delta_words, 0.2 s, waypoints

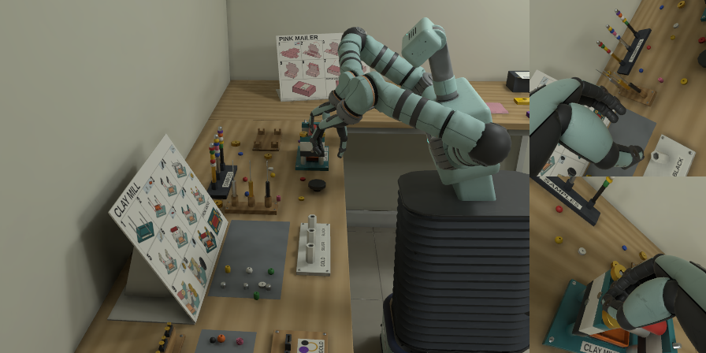R 163 659 1706, -1 100 0, -91 -1 40, 0, tips 21 40 99, 19 50 104, 6 54 107. L 152 556 1310, 0 100 0, 86 0 -52, 40, tips 12 -13 104, 20 -66 105, 5 -66 105. Base. Camera 783, -1 43 90, 100 2 0

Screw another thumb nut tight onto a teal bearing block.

R right 5 away 1 tipaway 0 open 27t492476505i501513501m500508499 L right 1 up 1 away 1 tipaway 0 close 1t500500500i500500500m500500500 B500500500
